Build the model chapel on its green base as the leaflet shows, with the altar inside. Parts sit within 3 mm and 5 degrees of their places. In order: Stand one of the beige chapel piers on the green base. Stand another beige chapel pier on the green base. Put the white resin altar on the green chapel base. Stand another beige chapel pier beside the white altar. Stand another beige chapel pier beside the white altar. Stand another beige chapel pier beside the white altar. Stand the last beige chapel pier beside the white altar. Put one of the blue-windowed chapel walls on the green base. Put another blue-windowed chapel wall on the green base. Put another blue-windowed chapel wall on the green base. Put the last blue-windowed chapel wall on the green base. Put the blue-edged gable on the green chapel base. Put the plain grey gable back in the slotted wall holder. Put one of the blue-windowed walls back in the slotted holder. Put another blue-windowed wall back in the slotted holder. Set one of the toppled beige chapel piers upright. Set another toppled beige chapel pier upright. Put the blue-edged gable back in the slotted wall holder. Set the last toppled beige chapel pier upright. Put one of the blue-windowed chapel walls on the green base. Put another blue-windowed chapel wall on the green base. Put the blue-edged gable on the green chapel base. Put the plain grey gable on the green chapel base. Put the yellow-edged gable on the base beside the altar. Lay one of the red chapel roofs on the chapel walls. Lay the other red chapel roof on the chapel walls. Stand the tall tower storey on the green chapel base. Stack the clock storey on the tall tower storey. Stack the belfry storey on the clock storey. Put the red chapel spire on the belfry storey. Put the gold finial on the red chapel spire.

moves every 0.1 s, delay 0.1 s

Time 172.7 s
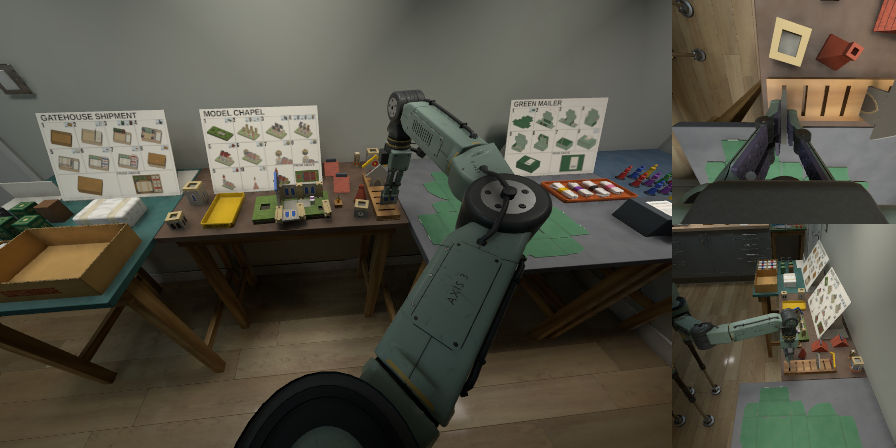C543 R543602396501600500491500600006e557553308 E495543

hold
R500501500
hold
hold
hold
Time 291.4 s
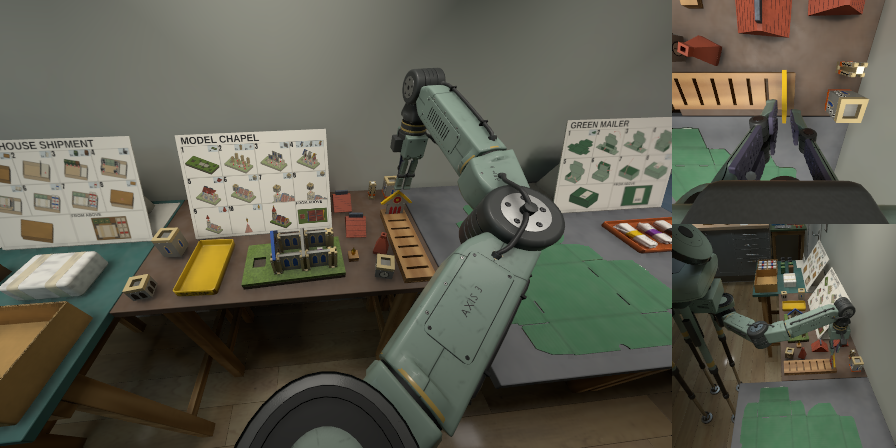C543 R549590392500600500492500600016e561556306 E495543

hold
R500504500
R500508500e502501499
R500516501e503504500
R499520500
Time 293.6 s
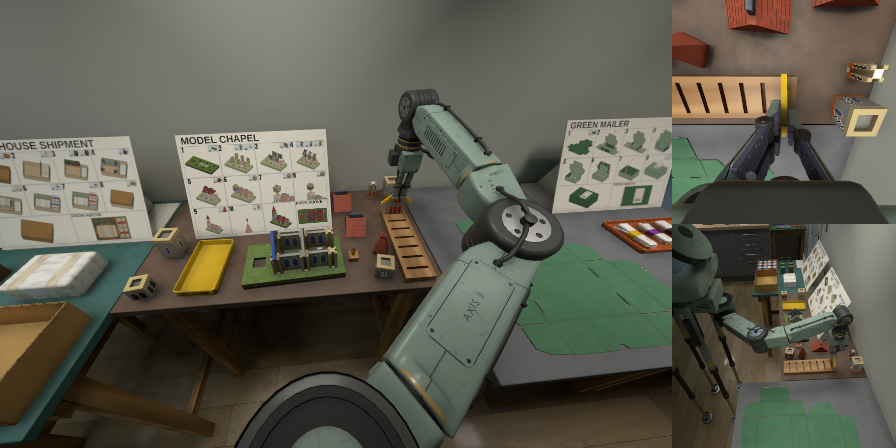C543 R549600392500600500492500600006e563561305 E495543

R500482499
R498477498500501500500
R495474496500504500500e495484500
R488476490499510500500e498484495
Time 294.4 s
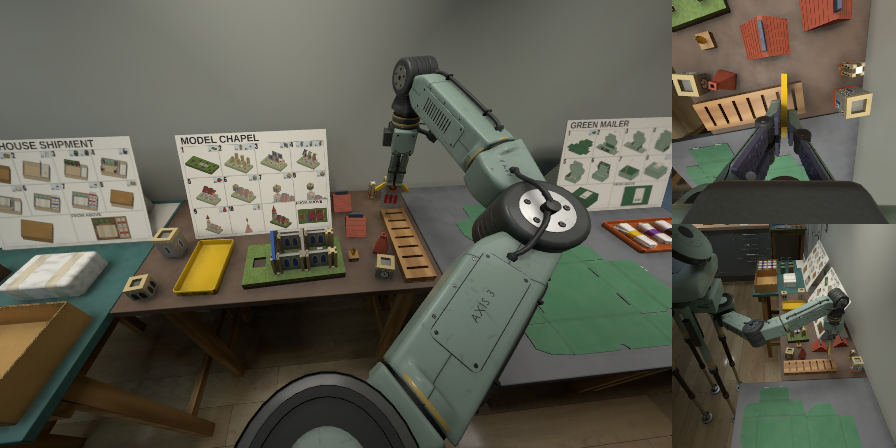C543 R541584385501600501516499599006e563552302 E495543

R478490481499520501500e503492493
R479492481499520500500e503492492
R479493482500520500500e503492492
R477493481500519501500e503493492
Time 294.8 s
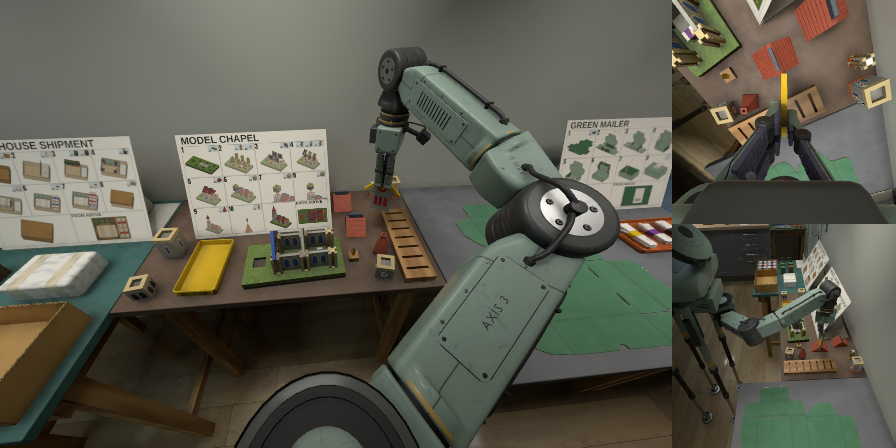C543 R532580377501600500543499590006e564549298 E495543

R477494480499519501500e502492492
R476495479499520501500e501490492
R475495480499519500500
R476495480500519500500
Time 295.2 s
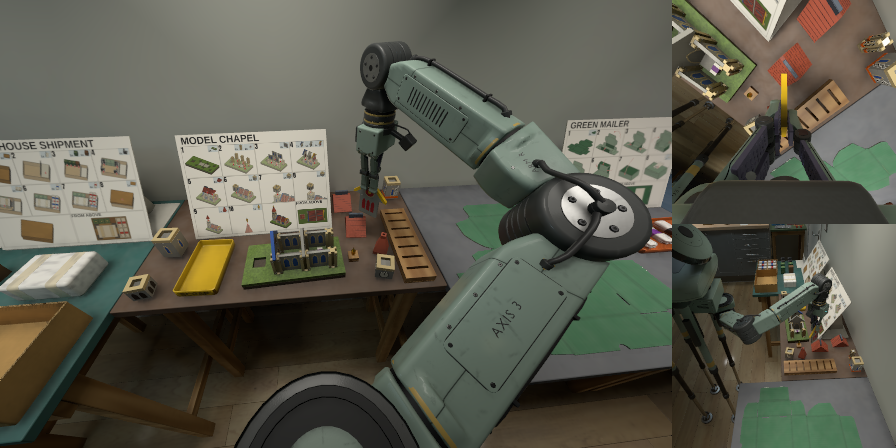C543 R522578369500600500566500575006e565545295 E495543

R477496480500519500500
R477496480500520501500
R477496480499520501500e497486492
R477495481499519500500
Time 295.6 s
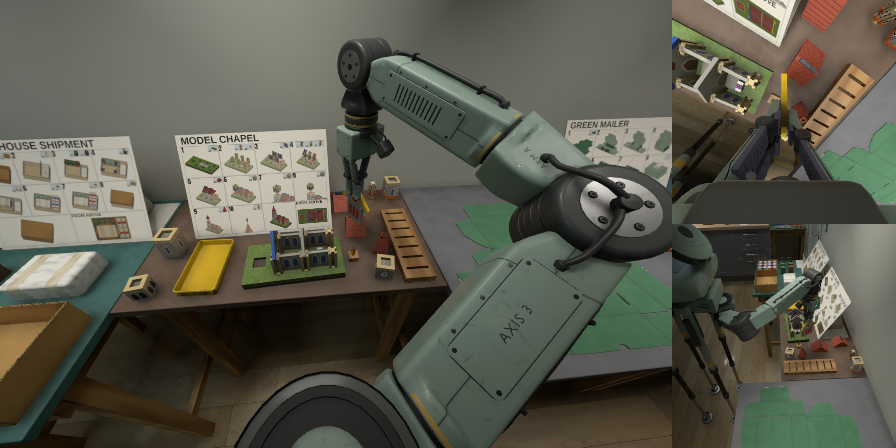C543 R512576360500600501584499554006e565541292 E495543

R477495480500519500500e497492497
R476496480500519500500e499500502
R479498482500517501500e499499501
R483500486499515501500e498499502
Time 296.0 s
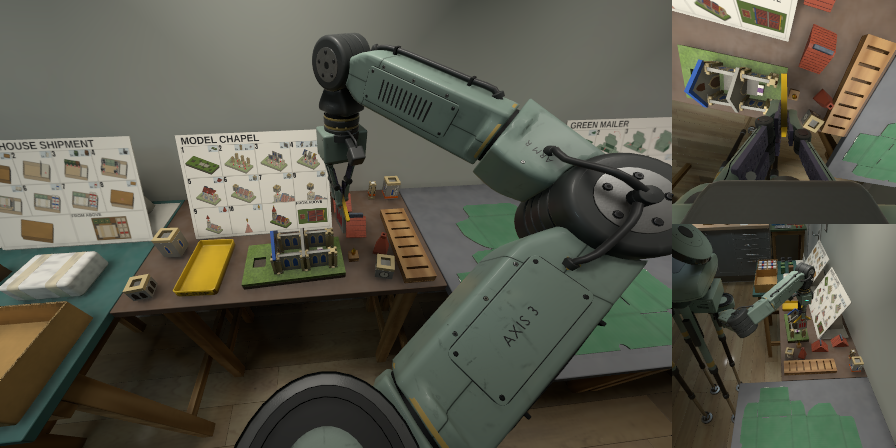C543 R502575352501600500596499529006e564537290 E495543

R489501490499511500500e499502503
R494502494500507500500e501507505
R496503497500504500500e502508504
R497504498
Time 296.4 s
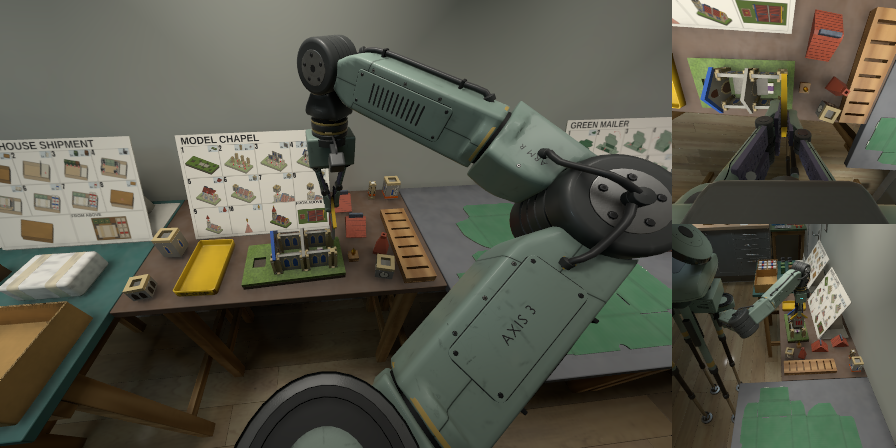C543 R498575348500600500599499515006e564538291 E495543

R498505499
R499504499
hold
R500501500
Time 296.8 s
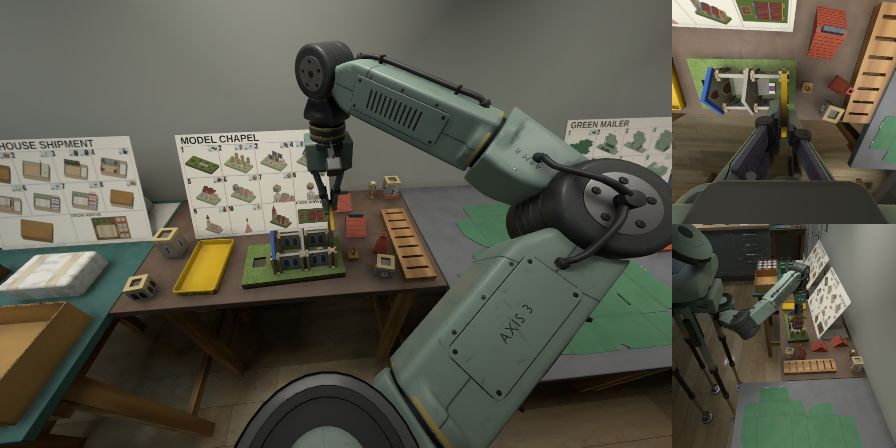C543 R497577348500600500599500514006e564539292 E495543

hold
hold
R500500500
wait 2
R500504500
R500509500
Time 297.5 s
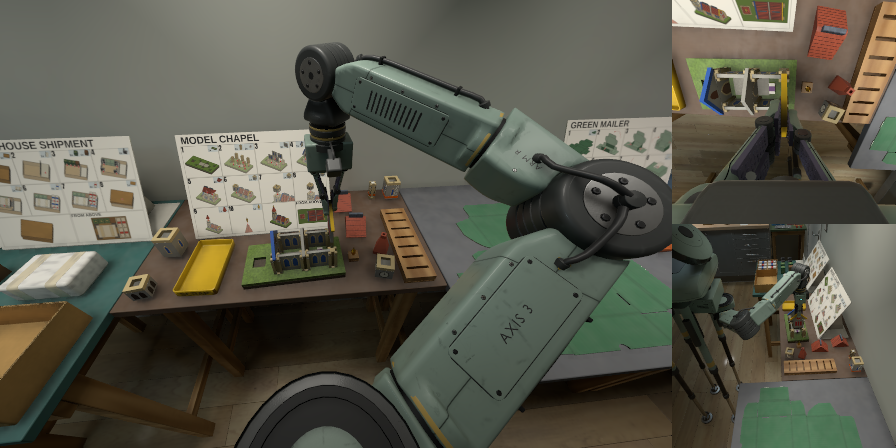C543 R497577348500600500599500514006e564540292 E495543

R500511501
R500510501500500501500
R500508500
R500507500
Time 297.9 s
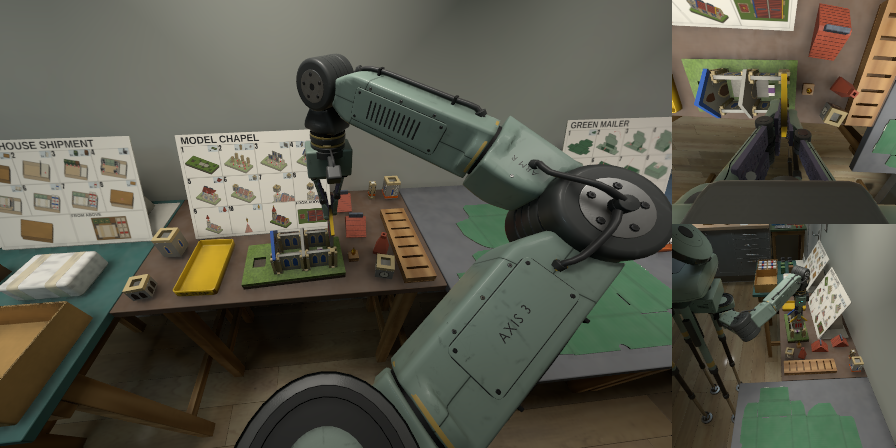C543 R497581348500600500599500515006e565542293 E495543

R500508500
R500511500
R500516500
R500519500e503506500
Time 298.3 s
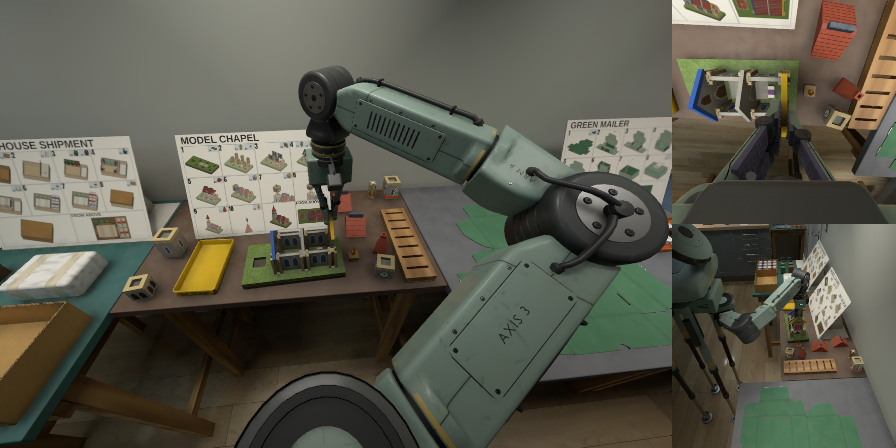C543 R497585348500600500599500515006e566544293 E495543

R500521500
R500520500
R500517500
R500512500
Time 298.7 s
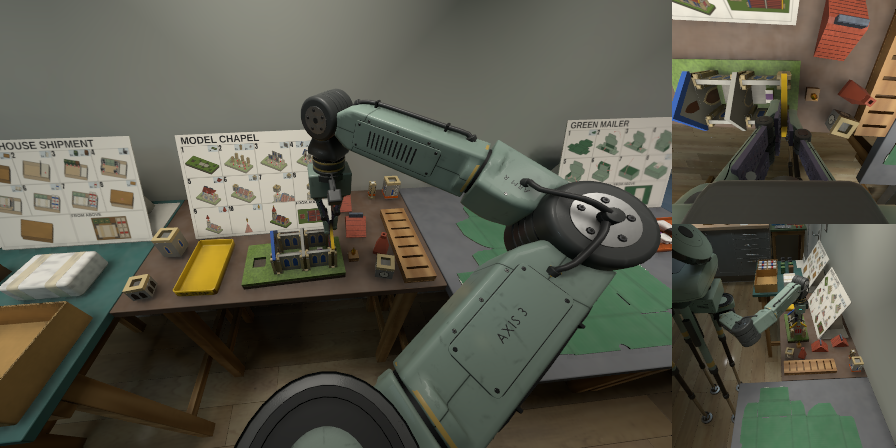C543 R497593348500600500599500515006e567547293 E495543

R500506500
hold
hold
R500502500500500500510
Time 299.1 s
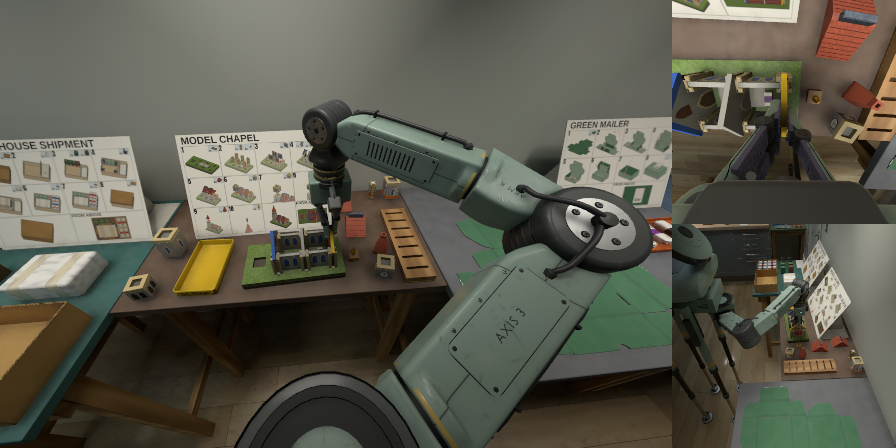C543 R497596348500600500599500514006e568549294 E495543

hold
hold
hold
R500496500
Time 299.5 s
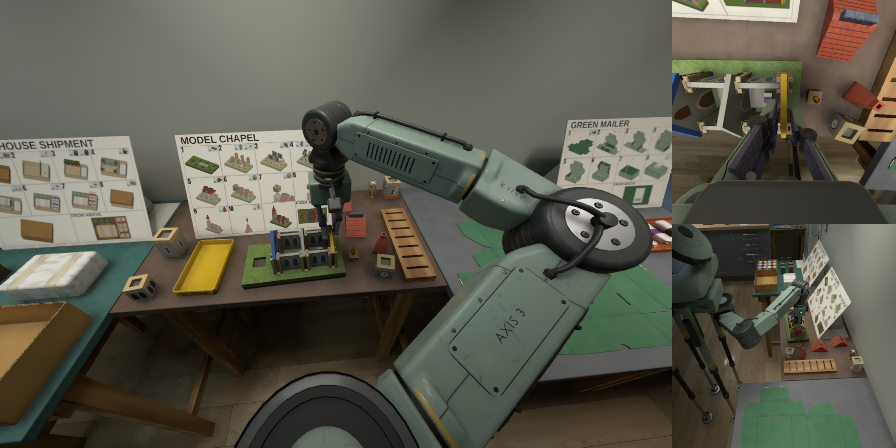C543 R497597348500600500599500514016e568549294 E495543

R500490500
R500481500
R500471500e494485498
R501469502499497500506e493485499
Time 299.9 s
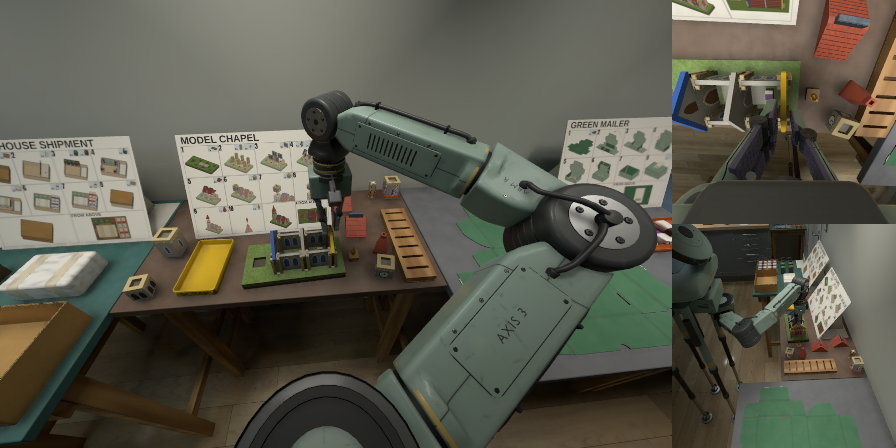C543 R497591348500600500599500514016e567548293 E495543

R504476506500491500500
R506487511500486500500
R508496514500483500500
R509501515500481500500
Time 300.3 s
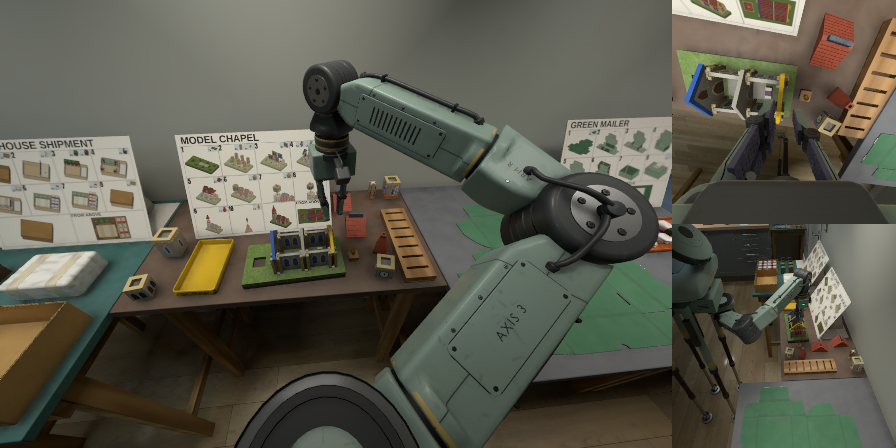C543 R499582351500600500596501528022e565544294 E495543

R509503516500480500500e499509508
R509504516500480499500
R509504515501480499500
R509504515501480500500
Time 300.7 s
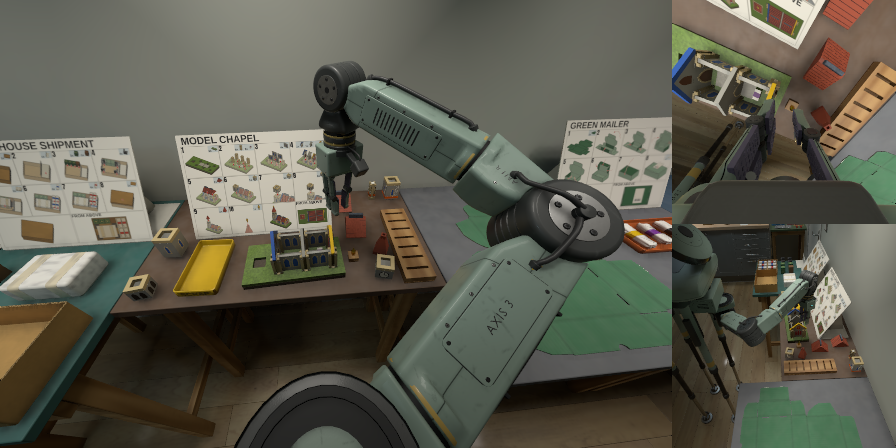C543 R503584358500600499584500554022e565549298 E495543

R509505515500480500500e498499501
R509506515500480500500e497492499
R509506514501480500500e498497501
R509508515501480500500
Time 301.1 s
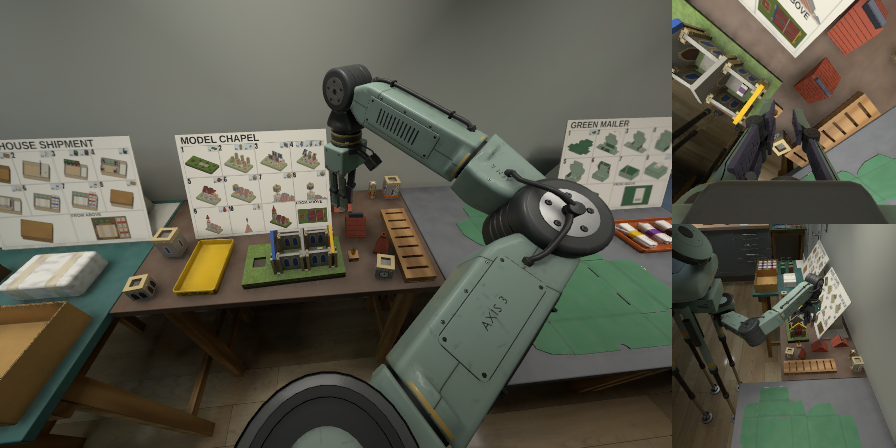C543 R507586364500600499565501576022e564549299 E495543

R509511516501480500500
R509512516500480500500
R509512516500480500500e498501503
R509513515501480500500e498495500
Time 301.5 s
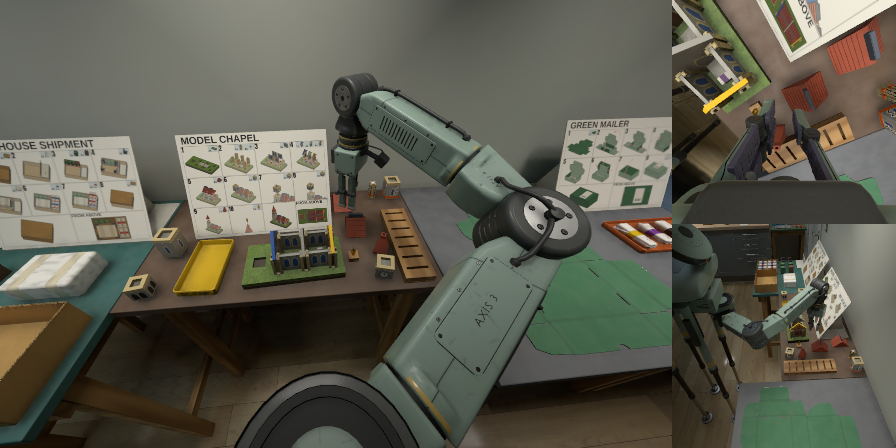C543 R510590370500600499541501591022e564554302 E495543

R510514516501480500500e499500501
R509515515501480500500
R509516514500481500500
R507515510500484500500
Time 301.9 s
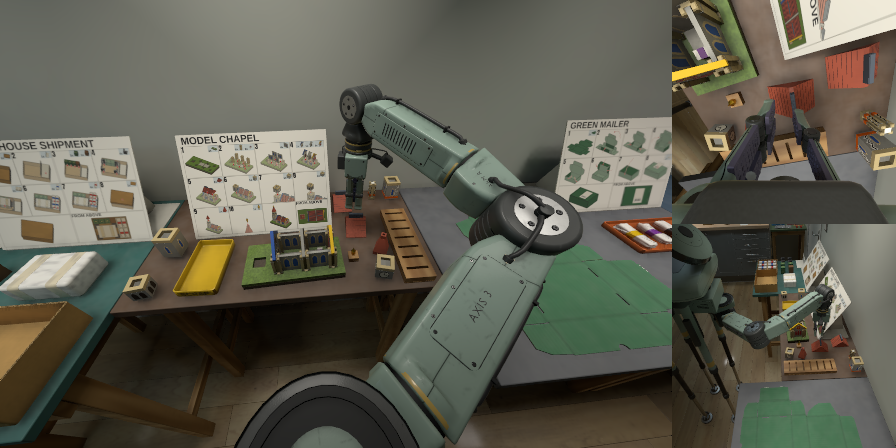C543 R514596376500600500513500599022e563555303 E495543

R504512507500489500500
R502509504501494499500
R501508503
R501508502
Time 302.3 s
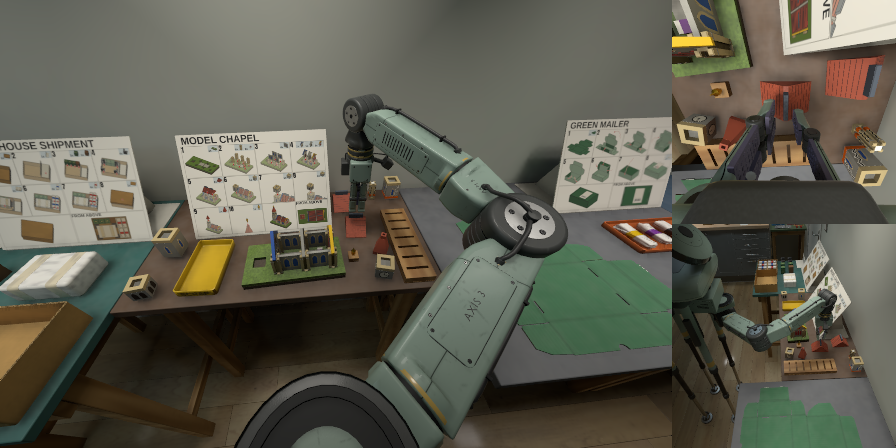C543 R516601379500600500499500600022e563559305 E495543

R500506501
R500503500
R500501500
hold
hold
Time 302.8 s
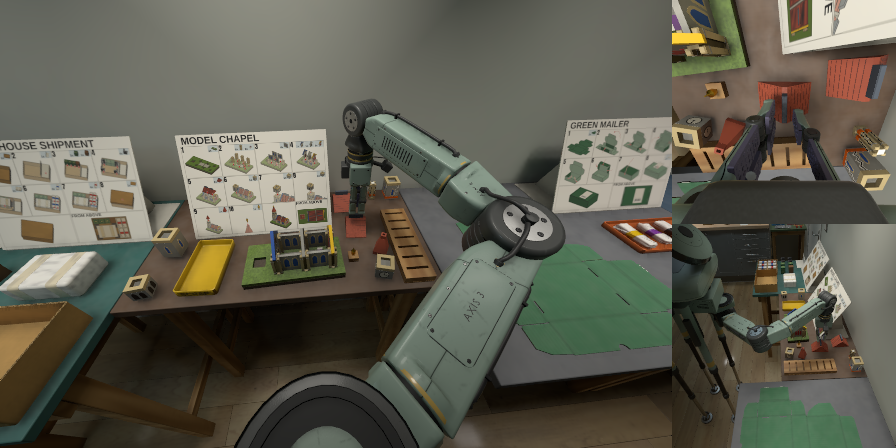C543 R516603380500600500499500600022e563560305 E495543

hold
R500505500
R500511500
R501516501e502504499
R501516501
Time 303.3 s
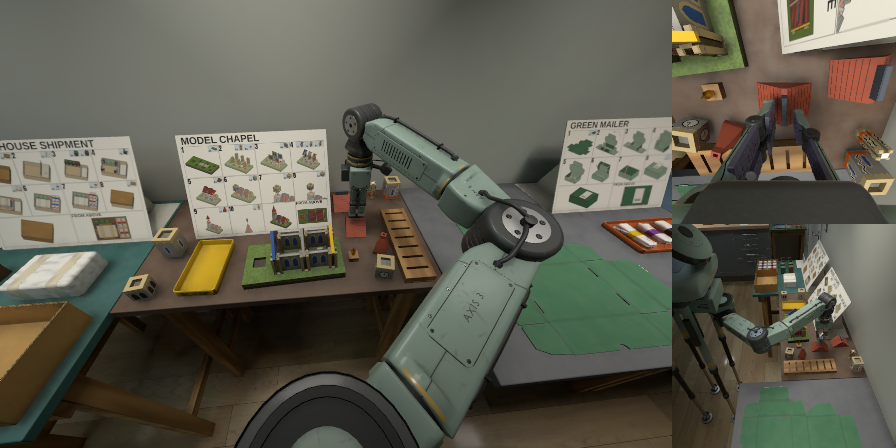C543 R516606380500600500499500600022e564561305 E495543

R500512500
hold
R500502500
hold
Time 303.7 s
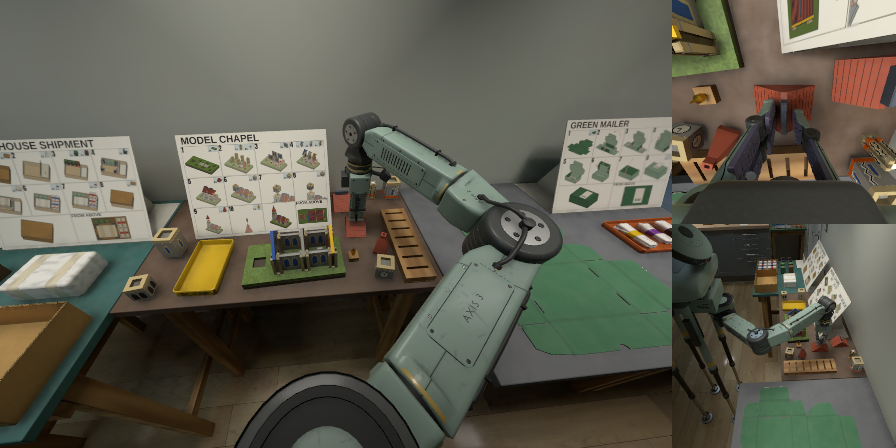C543 R516610380500600500499500600022e564563305 E495543

R500500500500500500478
R500500500
hold
hold
hold
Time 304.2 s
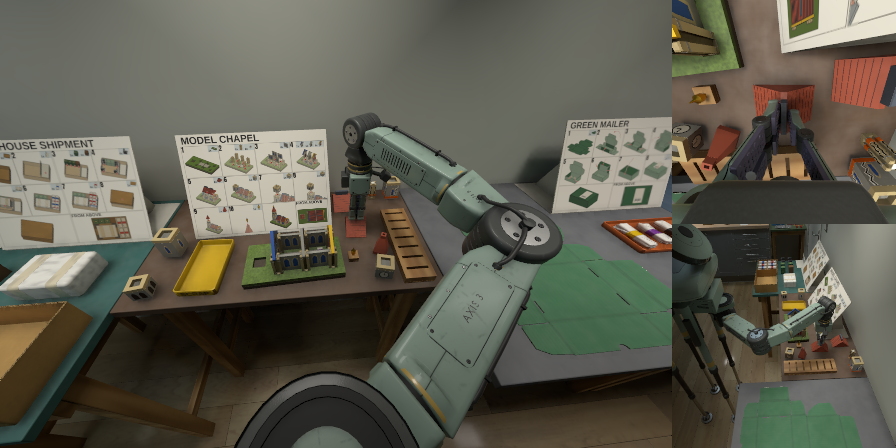C543 R516610380500600500499500600008e564563305 E495543

hold
hold
hold
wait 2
R500494500
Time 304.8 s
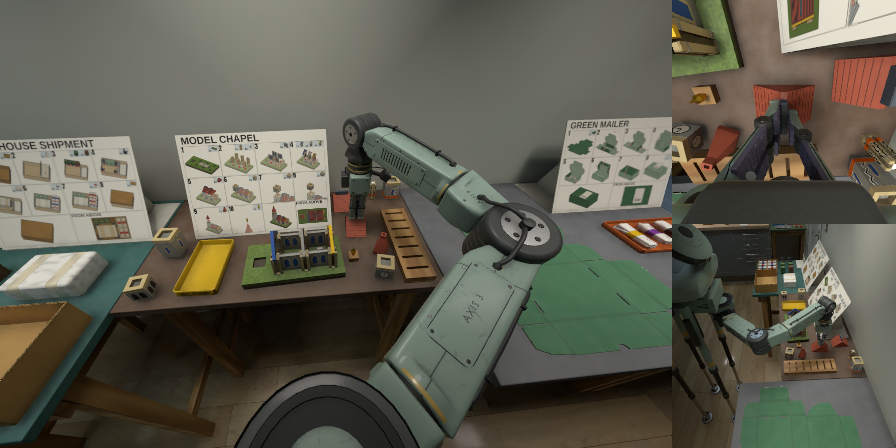C543 R516610380500600500499500600007e564563305 E495543

R500486500
R499471499
R497459497e494480499
R493449492500499501500e493474498
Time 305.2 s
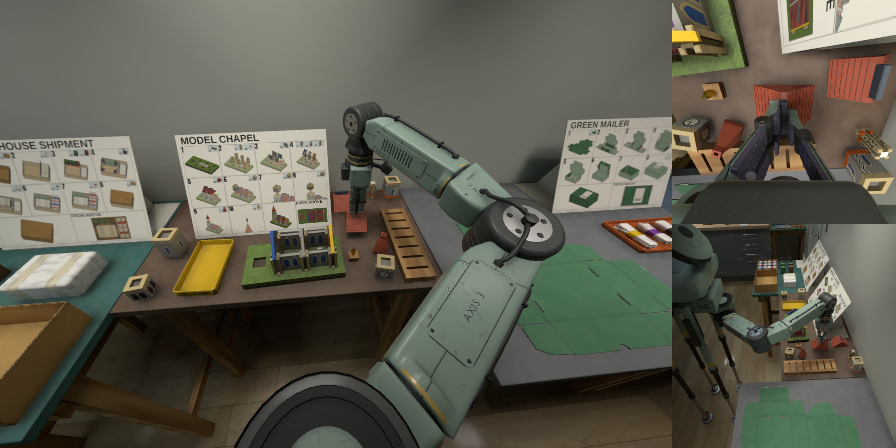C543 R516602380500600500499500600007e563561305 E495543

R489447486500498501500e494473495
R485445482500498502500e493473495
R482450478500498502500e494477494
R476461470499497502500e497482493
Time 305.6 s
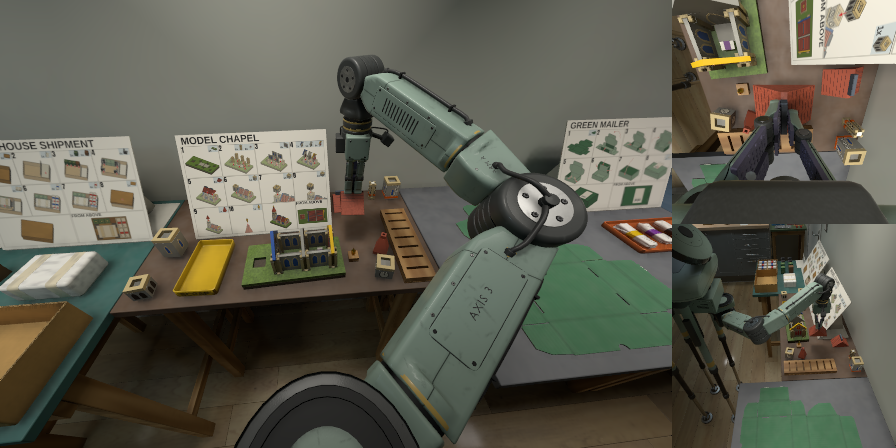C543 R511581374498600500497499600007e561550303 E495543

R470473462499495503500e501487491
R466484458499495503500e504493491
R466491458499495503500e504496493
R471497464499496503500e503498495
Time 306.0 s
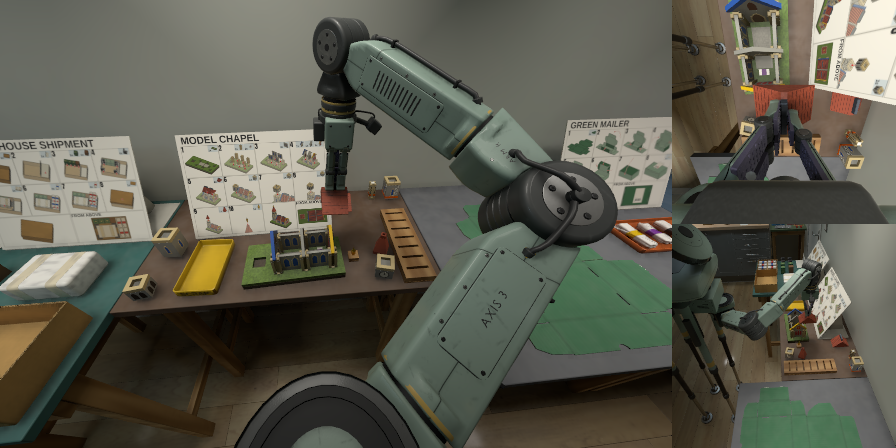C543 R498570358495600500490499600007e561544300 E495543

R477501472499497503500e503501497
R485505482499498502500e503503499
R491509489499499502500e503505500
R496509496499499501500e503505500
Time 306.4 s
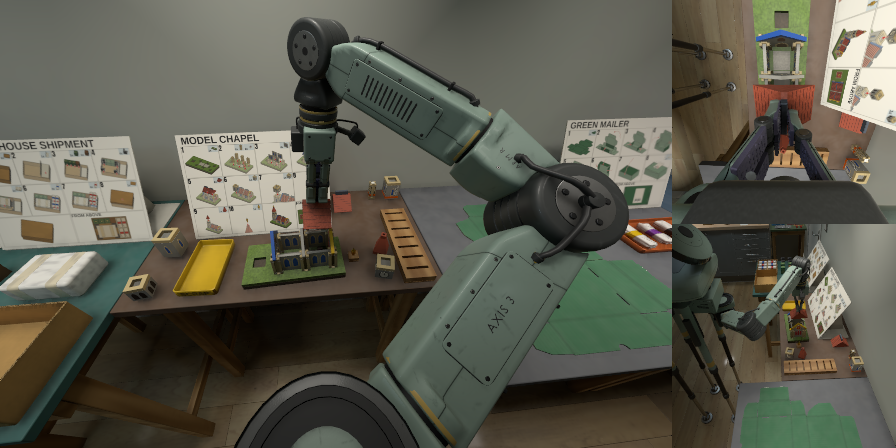C543 R490571348492600499486499599007e562544298 E495543

R499507499
R500504500
R500503500
R500502500
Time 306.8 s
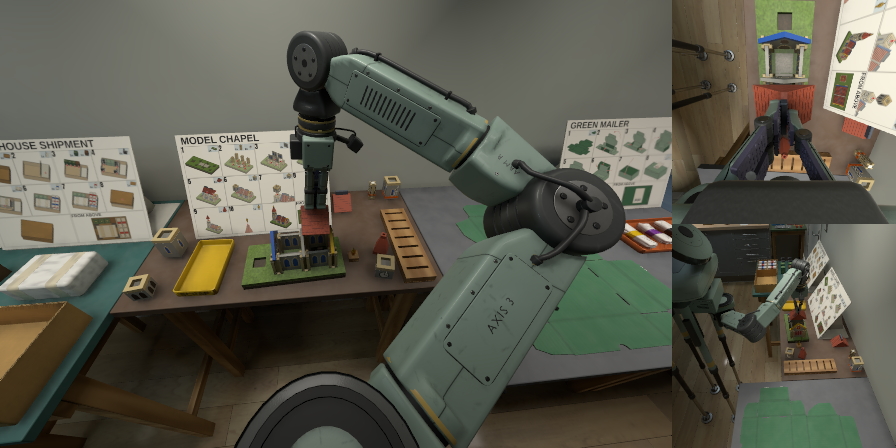C543 R489574347492600499485500599007e563545298 E495543

hold
hold
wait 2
R501504500
R501508499
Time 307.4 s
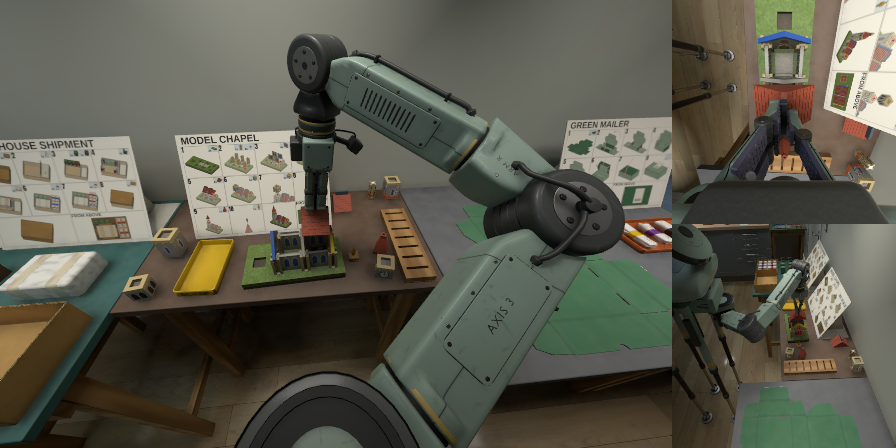C543 R489574347492600499486500599007e563546298 E495543

R501508499
R500506499
R500504500
R500504500
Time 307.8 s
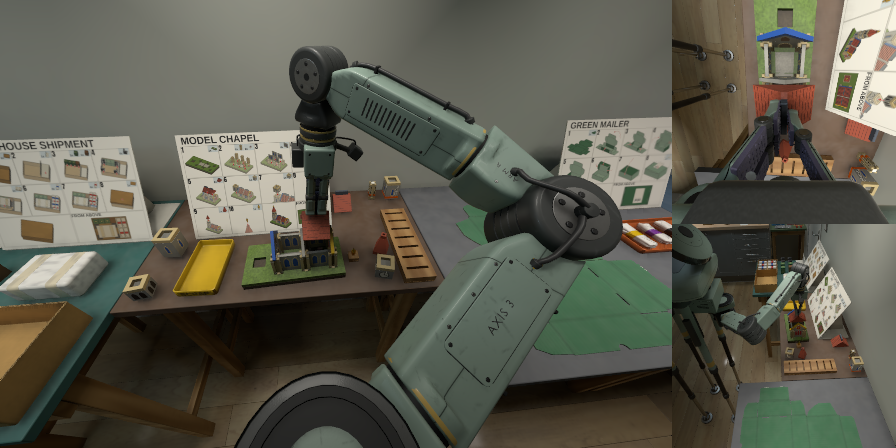C543 R489578347492600499486500599007e564547298 E495543

R502502500
R503501500
hold
R501501500
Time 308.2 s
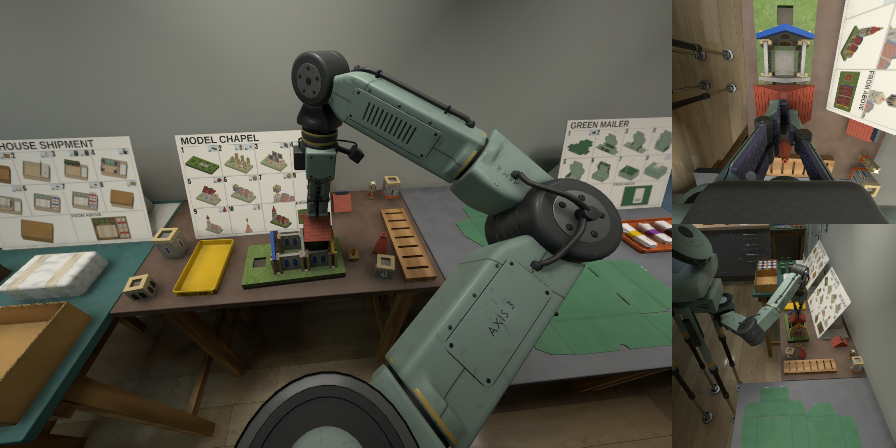C543 R490579347491600499486500599007e564548298 E495543

R500502500
R499504500500500499500
R497504500501500497500
R496505500501500495500e495492502
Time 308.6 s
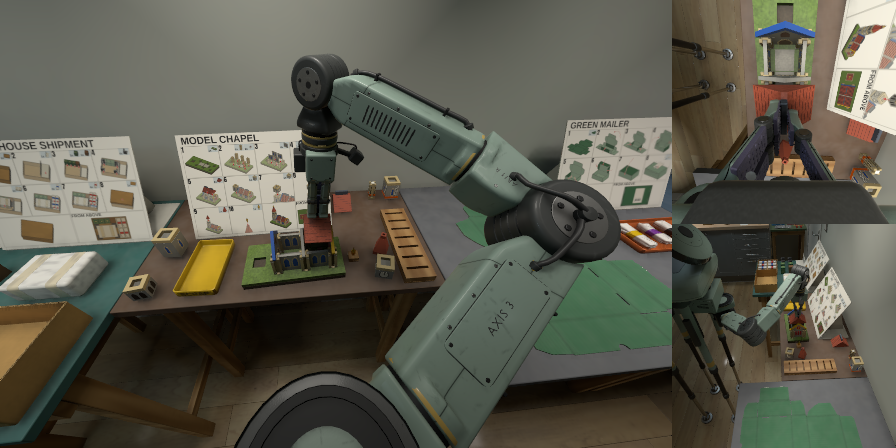C543 R490580347493600499486500599007e564549298 E495543

R497508499501500495500e494492502
R498511499501500495500
R498513500
R499514500
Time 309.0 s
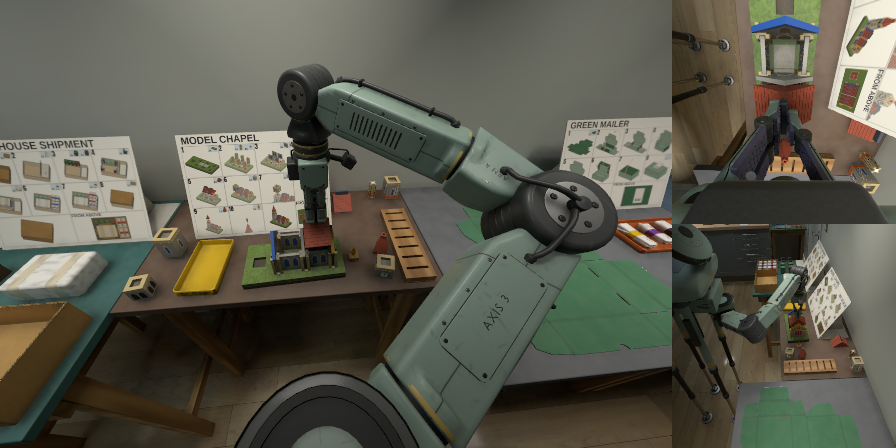C543 R489584347500600500486500599007e563546299 E495543

R500514500
R500512500
R500510499
R500507500
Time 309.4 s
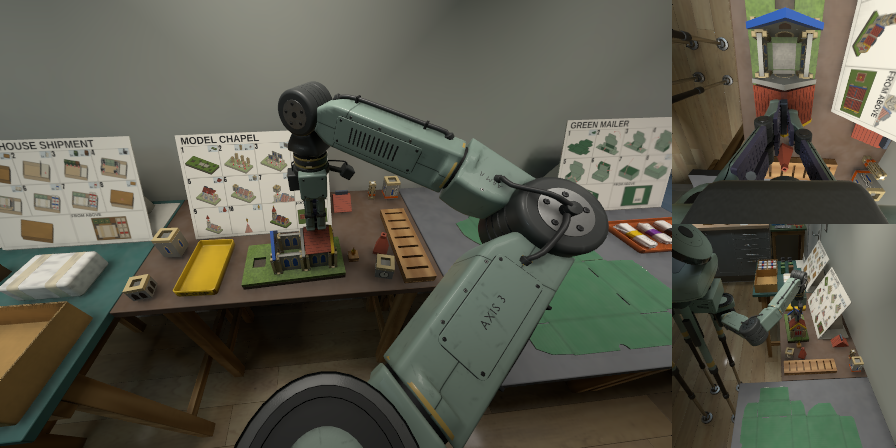C543 R488590347500600500485500599007e563549300 E495543

R500504500
hold
hold
R500500500500500500510
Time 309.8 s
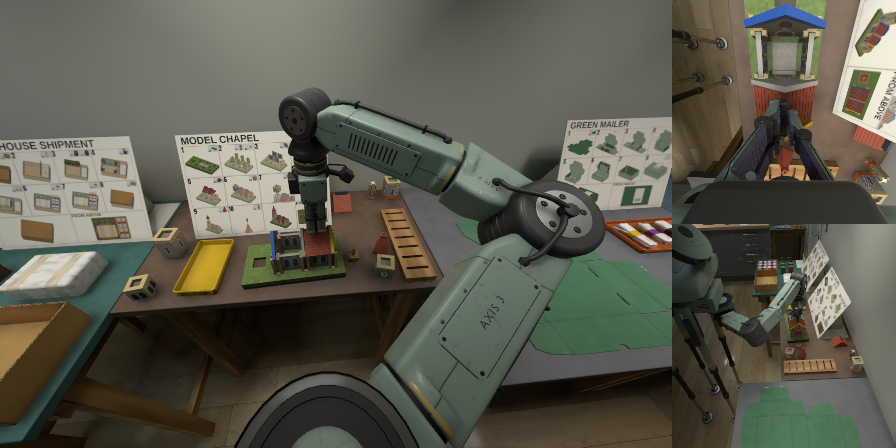C543 R488591347500600500485500599007e564550300 E495543

hold
hold
hold
R500497500e500496498
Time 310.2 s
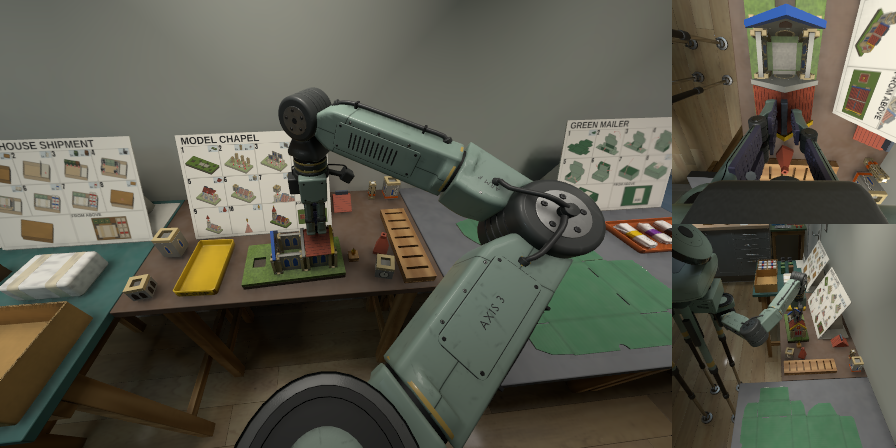C543 R488591347500600500485500599018e564550300 E495543

R500491500e498493498
R501481502e496490499
R503470505e494487499
R509472516499501501503e495491501
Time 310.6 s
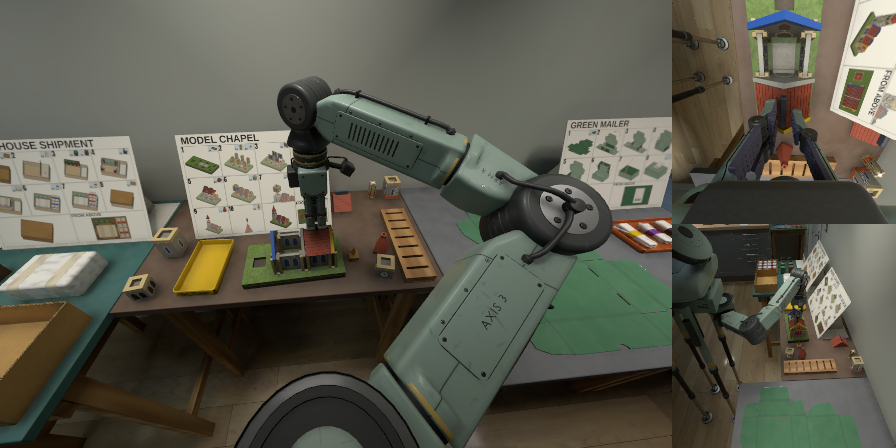C543 R489586347500600500486500599018e563548300 E495543

R519488532499501502500e497502505
R527503544499501503500e499511508
R530510548e498513509
R530512549500501502500e496513511
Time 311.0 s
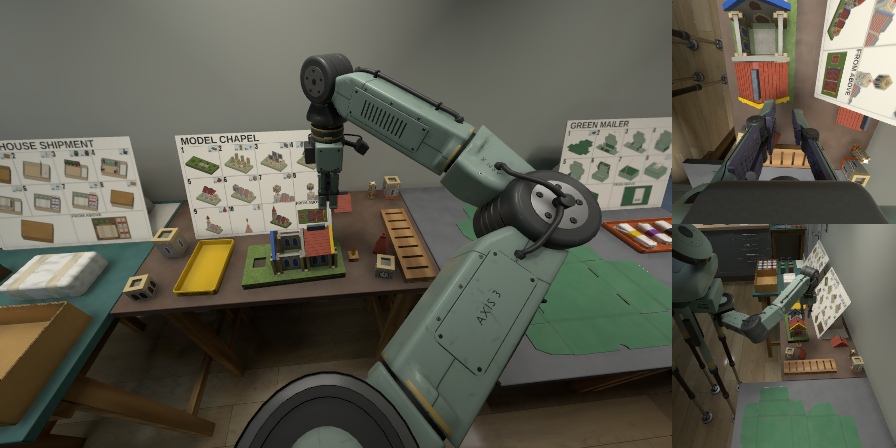C543 R497582361497600499487501599021e561548301 E495543

R528514547501500502500e494512512
R528516548501501503500e492515515
R526518549501501502500e488514517
R520519551501501502500e480511523
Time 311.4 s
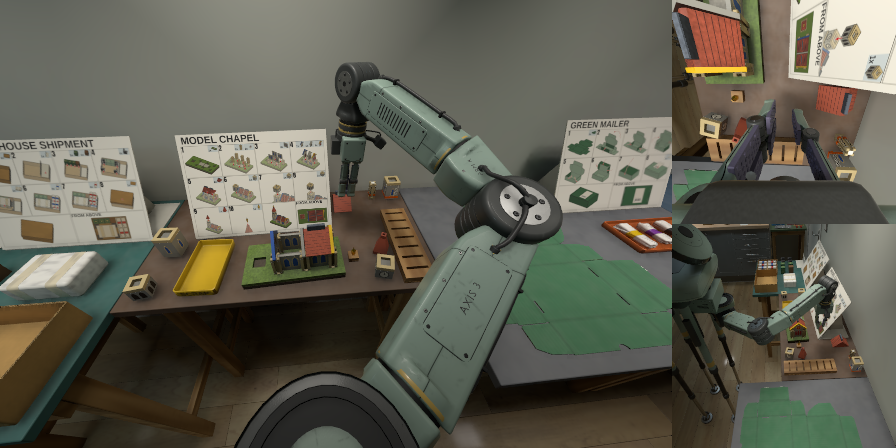C543 R509587380493600498488501599021e559553307 E495543

R510519552501501502500e471510528
R499519552501501502500e463510530
R489518548501501502500e457509530
R485516538e460507524
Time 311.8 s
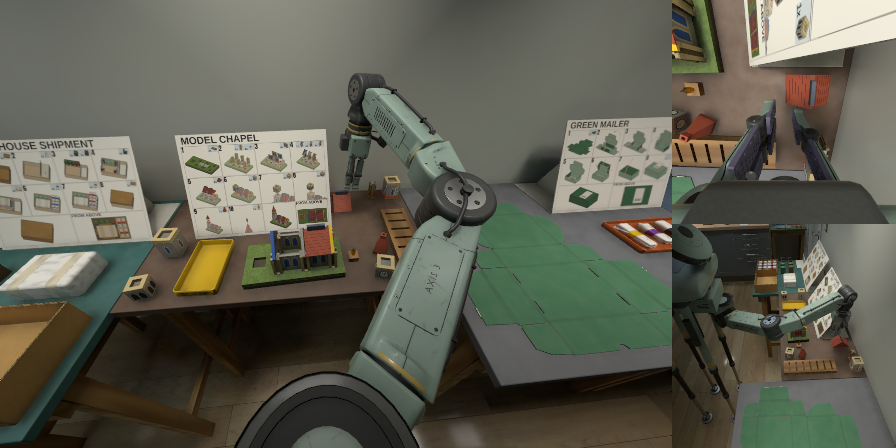C543 R512594401489599498489501599021e547558318 E495543

R486516524
R491515513
R496512506501500500500
R498508502
